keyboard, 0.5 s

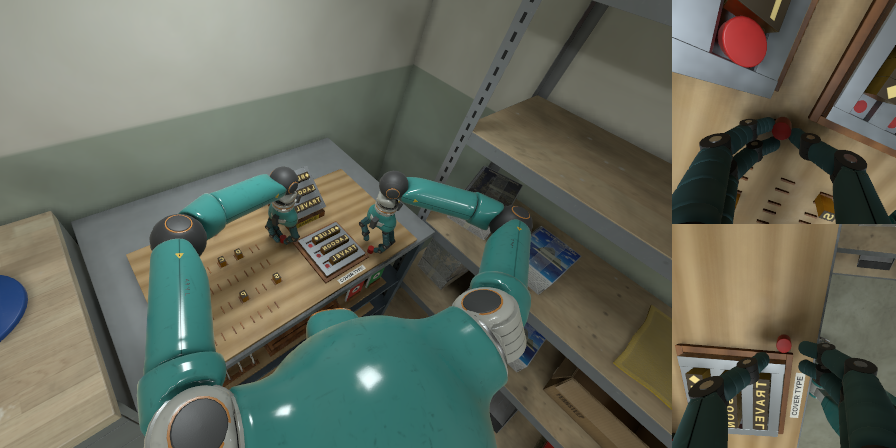R 216 741 594, 0 100 0, 72 0 -69, 31, tips 0 -25 145, 12 24 146, -12 23 146. L -59 773 603, 0 100 1, 86 0 -51, 11, tips 0 13 145, 12 -18 147, -12 -11 145. Base. Camera 1657, 10 75 66, 99 -14 0

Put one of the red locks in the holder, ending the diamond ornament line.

L> d12 r40 s2 k1 l1 x11 index 0 2 -1 middle 0 2 -1
